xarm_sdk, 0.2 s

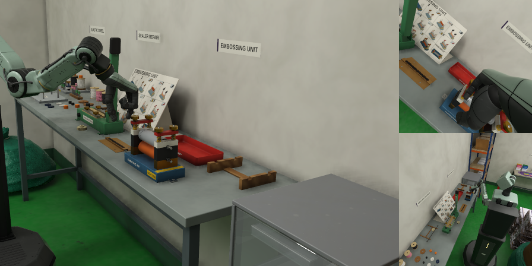R 618 401 185, 0 0 -100, -9 100 0, 21, tips 19 27 149, 20 83 150, 8 52 90, -14 49 79. Base. Camera 1986 -217 534, -79 55 -26, 56 82 3
arm.set_servo_cartesian([618.4, 401.5, 185.2, 179.9, 0.2, -174.7])
arm.set_gripper_position(153)
arm.move_thumb(19.1, 27.5, 148.6)
arm.move_index(19.9, 82.6, 149.7)
arm.move_middle(8.3, 52.0, 89.9)
arm.move_ring(-13.7, 48.8, 79.2)
base.move(0.0, 0.0, 0.0)

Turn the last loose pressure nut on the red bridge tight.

arm.set_servo_cartesian([606.6, 422.2, 184.0, 180.3, -0.1, -174.3])
arm.set_gripper_position(152)
arm.move_thumb(19.0, 27.7, 148.6)
arm.move_index(19.5, 82.3, 149.5)
arm.move_middle(8.2, 52.0, 90.0)
arm.move_ring(-13.7, 48.8, 78.4)
base.move(-0.3, 0.0, 0.1)
